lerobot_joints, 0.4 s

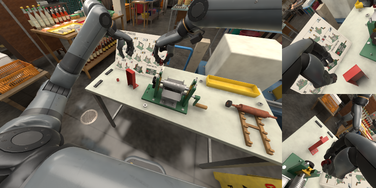R joints 118 59 -94 105 126 -46 -21, 550 24 1068, 15 -2 -99, 17 99 1, 12, tips 17 33 123, 25 61 125, 6 62 124, -14 42 56. L joints 46 52 -12 106 70 -93 6, 609 229 1040, 0 0 -100, -82 57 0, 30, tips 17 -24 123, 26 -70 125, 6 -70 125, -15 -69 121. Torso joints 560. Base. Head 14 50. Camera 124 19 1311, 62 16 -77, 25 -97 0
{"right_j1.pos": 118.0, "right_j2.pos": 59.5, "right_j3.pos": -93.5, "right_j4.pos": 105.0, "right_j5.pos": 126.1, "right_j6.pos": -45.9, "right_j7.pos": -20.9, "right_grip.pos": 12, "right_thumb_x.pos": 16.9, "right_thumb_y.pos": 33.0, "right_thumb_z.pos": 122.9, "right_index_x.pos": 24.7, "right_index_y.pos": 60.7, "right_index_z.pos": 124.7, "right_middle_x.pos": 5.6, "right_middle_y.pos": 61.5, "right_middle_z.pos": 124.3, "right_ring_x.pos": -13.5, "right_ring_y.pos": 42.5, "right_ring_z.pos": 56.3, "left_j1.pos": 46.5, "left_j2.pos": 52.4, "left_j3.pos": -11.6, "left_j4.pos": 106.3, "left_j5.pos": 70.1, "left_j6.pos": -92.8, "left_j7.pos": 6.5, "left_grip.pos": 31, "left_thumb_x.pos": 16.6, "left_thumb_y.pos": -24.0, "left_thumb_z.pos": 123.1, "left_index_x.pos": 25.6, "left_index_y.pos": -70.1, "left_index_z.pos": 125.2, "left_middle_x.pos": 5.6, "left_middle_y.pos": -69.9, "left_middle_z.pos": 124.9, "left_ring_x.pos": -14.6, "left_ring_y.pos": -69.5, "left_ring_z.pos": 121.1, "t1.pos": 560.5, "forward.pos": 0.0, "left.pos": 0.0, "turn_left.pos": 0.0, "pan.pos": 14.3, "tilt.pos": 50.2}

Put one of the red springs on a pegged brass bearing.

{"right_j1.pos": 115.9, "right_j2.pos": 58.8, "right_j3.pos": -98.2, "right_j4.pos": 108.3, "right_j5.pos": 122.4, "right_j6.pos": -39.6, "right_j7.pos": -20.9, "right_grip.pos": 0, "right_thumb_x.pos": 18.0, "right_thumb_y.pos": 43.3, "right_thumb_z.pos": 119.9, "right_index_x.pos": 24.8, "right_index_y.pos": 55.0, "right_index_z.pos": 123.0, "right_middle_x.pos": 5.6, "right_middle_y.pos": 56.6, "right_middle_z.pos": 122.3, "right_ring_x.pos": -13.3, "right_ring_y.pos": 41.7, "right_ring_z.pos": 56.8, "left_j1.pos": 46.4, "left_j2.pos": 52.4, "left_j3.pos": -11.7, "left_j4.pos": 106.4, "left_j5.pos": 70.1, "left_j6.pos": -92.8, "left_j7.pos": 6.5, "left_grip.pos": 31, "left_thumb_x.pos": 16.5, "left_thumb_y.pos": -23.4, "left_thumb_z.pos": 122.6, "left_index_x.pos": 25.4, "left_index_y.pos": -70.1, "left_index_z.pos": 125.1, "left_middle_x.pos": 5.6, "left_middle_y.pos": -70.0, "left_middle_z.pos": 124.9, "left_ring_x.pos": -14.2, "left_ring_y.pos": -69.6, "left_ring_z.pos": 121.0, "t1.pos": 561.2, "forward.pos": 0.0, "left.pos": 0.0, "turn_left.pos": 0.0, "pan.pos": 14.3, "tilt.pos": 50.2}
